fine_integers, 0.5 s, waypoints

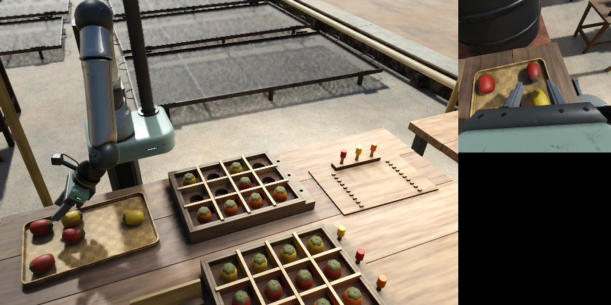R 449 -202 76, -9 -70 -71, -99 13 1, 49. Base. Camera 1307 -20 802, -75 29 -59, 37 93 -1
44911,-20183,7553,16340,-18538,6636,4919,0,0,0

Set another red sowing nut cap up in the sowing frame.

44921,-22439,7412,16334,-18531,6685,4919,4,6,1
